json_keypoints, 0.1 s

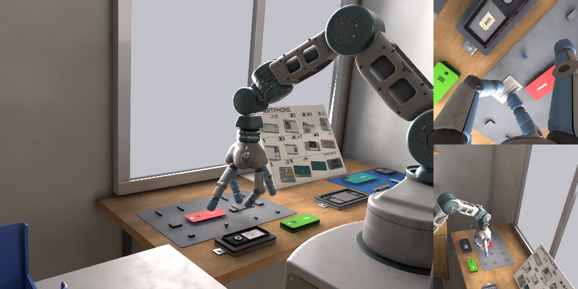R 510 -66 817, 1 -1 -100, 100 -1 1, 15, tips 0 -17 157, 107 0 151, 0 17 157, -108 0 151. Camera -175 596 1162, 76 -62 -21, -62 -78 5
{"arm": {"points": [508.8, -65.7, 937.1, 492.5, -66.2, 817.0, 527.0, -66.5, 817.3], "thumb": [0.0, -16.7, 157.0], "index": [107.4, 0.0, 150.9], "middle": [0.0, 16.8, 157.5], "ring": [-107.8, 0.0, 150.6]}}

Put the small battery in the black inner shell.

{"arm": {"points": [458.8, -36.0, 936.0, 449.0, -36.3, 816.0, 469.0, -36.4, 816.1], "thumb": [0.0, -12.7, 155.1], "index": [107.2, 0.0, 151.0], "middle": [0.0, 10.4, 154.4], "ring": [-107.5, 0.0, 150.8]}}
